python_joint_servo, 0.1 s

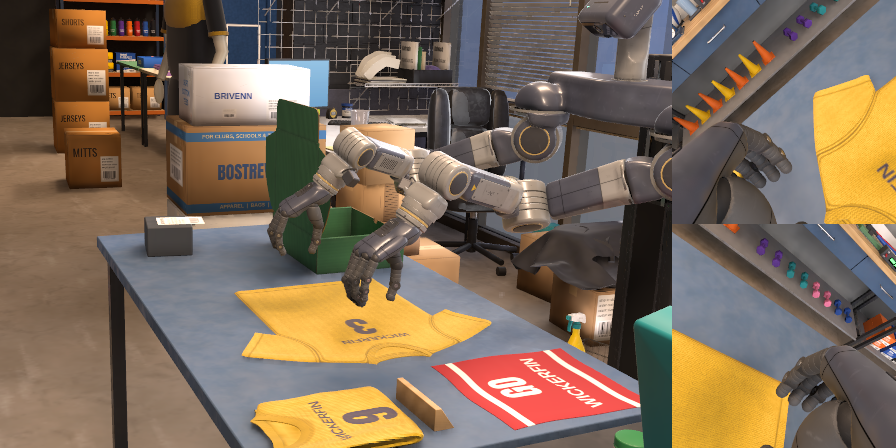R joints 43 71 -70 82 40 -80 42, 621 -271 917, -1 -6 -100, 98 -21 0, 46, tips 15 16 124, 21 77 125, 4 77 125, -12 78 122, -28 80 109. L joints -51 71 68 79 -50 -73 -26, 618 72 923, 0 0 -100, -100 9 0, 47, tips 15 -16 124, 21 -78 126, 4 -78 125, -12 -78 122, -27 -80 109. Torso joints 521. Base. Camera 1274 1330 1385, -41 -88 -23, -91 41 3
right.servo_j([0.752, 1.243, -1.229, 1.426, 0.696, -1.401, 0.732])
right.gripper.move(0.046)
right.move_thumb(0.015, 0.016, 0.124)
right.move_index(0.021, 0.077, 0.125)
right.move_middle(0.004, 0.077, 0.125)
right.move_ring(-0.012, 0.078, 0.122)
right.move_little(-0.028, 0.080, 0.109)
left.servo_j([-0.886, 1.239, 1.181, 1.379, -0.872, -1.282, -0.450])
left.gripper.move(0.047)
left.move_thumb(0.015, -0.016, 0.124)
left.move_index(0.021, -0.078, 0.126)
left.move_middle(0.004, -0.078, 0.125)
left.move_ring(-0.012, -0.078, 0.122)
left.move_little(-0.027, -0.080, 0.109)
torso.move(0.521)
base.move(0.000, 0.000, 0.000)

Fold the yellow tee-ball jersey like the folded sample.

right.servo_j([0.748, 1.209, -1.255, 1.350, 0.656, -1.328, 0.726])
left.servo_j([-0.873, 1.203, 1.199, 1.292, -0.851, -1.196, -0.402])
left.move_thumb(0.015, -0.015, 0.125)
torso.move(0.523)
